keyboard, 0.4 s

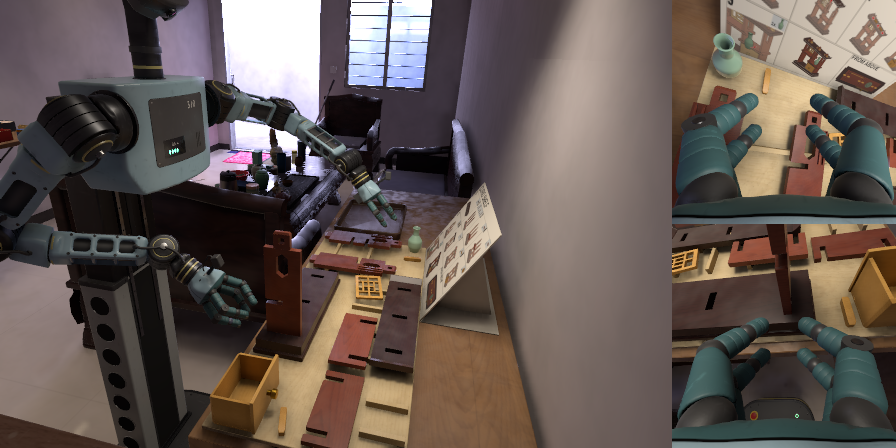R -193 548 778, 81 57 -15, -25 10 -96, 27, tips 19 -22 131, 19 22 131, -19 22 131, -19 -23 131. L 178 481 1193, 59 75 -30, -5 -33 -94, 49, tips 19 33 131, 19 -33 131, -19 -32 131, -19 32 131. Base. Camera 628, 1 39 92, 100 -3 0

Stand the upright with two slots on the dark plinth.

R> x1 L> d33 f37 w50 i13 e7 l7 x1
